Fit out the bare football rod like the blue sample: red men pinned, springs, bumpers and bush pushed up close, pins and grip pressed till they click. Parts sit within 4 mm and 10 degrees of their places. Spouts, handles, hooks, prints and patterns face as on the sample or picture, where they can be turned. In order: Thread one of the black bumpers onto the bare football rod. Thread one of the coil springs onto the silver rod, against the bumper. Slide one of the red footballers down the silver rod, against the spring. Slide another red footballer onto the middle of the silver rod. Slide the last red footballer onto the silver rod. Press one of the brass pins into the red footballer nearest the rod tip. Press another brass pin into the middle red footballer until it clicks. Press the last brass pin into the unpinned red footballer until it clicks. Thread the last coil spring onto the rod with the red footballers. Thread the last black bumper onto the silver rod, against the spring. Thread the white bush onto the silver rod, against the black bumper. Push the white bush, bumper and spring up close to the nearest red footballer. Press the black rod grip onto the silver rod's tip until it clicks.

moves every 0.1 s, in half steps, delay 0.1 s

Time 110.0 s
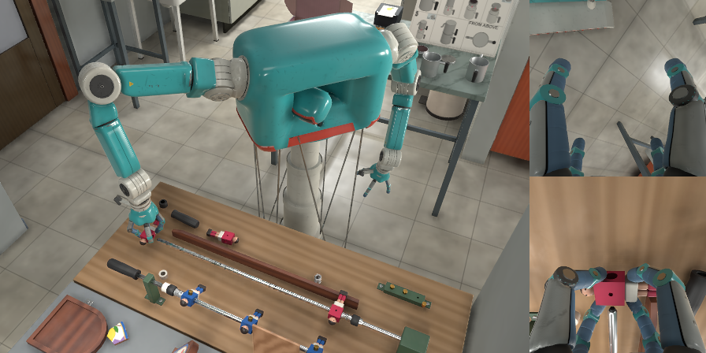C545 R410791479500600498595500532036t500474622i524500622m500523622r471500622e395670503 L611863607488594533416473547126t500573623i573500623m500427623r427500623e625748621

R527498486i470502483m503468480r530502485
R531498485i470502483m503468480r530502485
R539498481i470502483m503468480r530502485
R550498475i470502483m503468480r530502485
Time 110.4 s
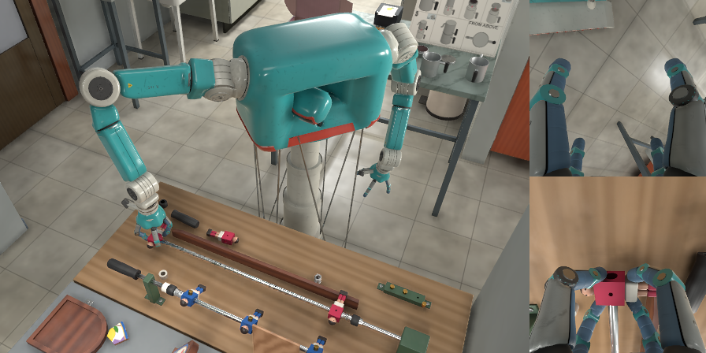C545 R416791476501600499595500532036t500474622i524500622m500523622r471500622e394674504 L611863607488594532416473547126t500573623i573500623m500427623r427500623e625748621

R564498468i470502483m503468480r530502485
R579498461i470502483m503468480r530502485
R591498457i470502483m503468480r530502485
R599498454i470502483m503468480r530502485
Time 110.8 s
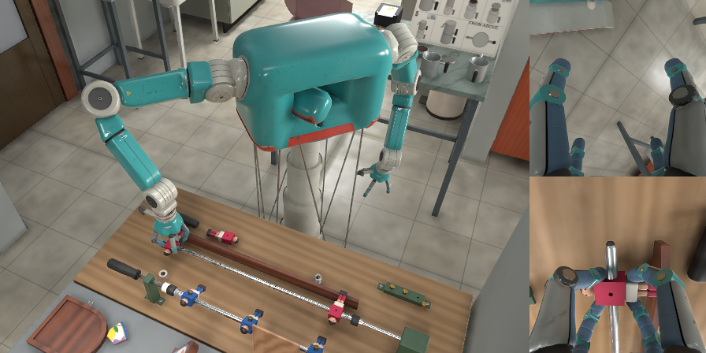C545 R433791468501600499595500531036t500474622i524500622m500523622r471500622e392690505 L611863607488594532416473547126t500573623i573500623m500427623r427500623e625748621

R600498452i470502483m503468481r530502485
R600498452i470502483m503468481r530502485
R602498451500502500500i470502483m503468481r530502485e547588447
R600498452i470502483m503468481r530502485
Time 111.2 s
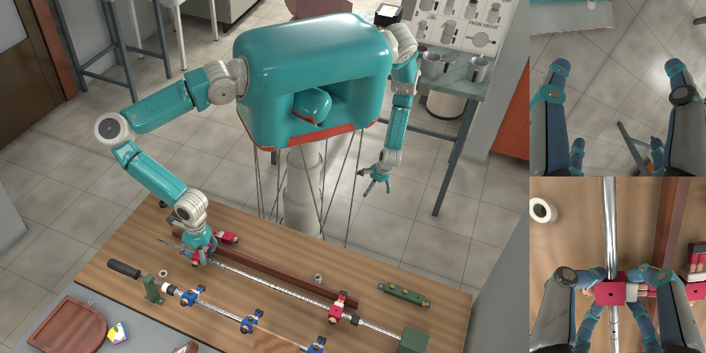C545 R458791456501600499595500531036t500474622i524500622m500523622r471500622e399711497 L611863607488594532416473547126t500573623i573500623m500427623r427500623e625748621

R600498452i470502483m503468481r530503485
R600498452i470502483m503468481r530503485
R600498452i470502483m503468481r530503485
R600498452i470503482m503468480r530503485
